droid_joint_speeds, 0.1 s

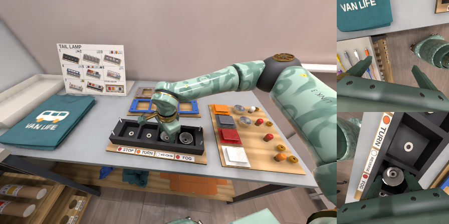R joints 109 26 -105 110 -118 92 -52, 461 -79 830, 0 0 -100, 95 31 0, 60. L joints 113 83 -77 110 153 -141 42, 425 445 993, 0 0 -100, -66 -75 0, 110. Torso joints 209. Base. Head -14 46. Camera 204 -20 1243, 68 -17 -72, -25 -97 0

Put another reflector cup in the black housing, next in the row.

[0.35, 0.37, 0.10, 0.22, 0.25, 0.23, -0.30, 0.39, 0.01, -0.01, 0.00, 0.00, 0.01, -0.01, 0.03, 0.00, 0.000, 0.000, 0.000, 0.00, 0.00, 0.00]
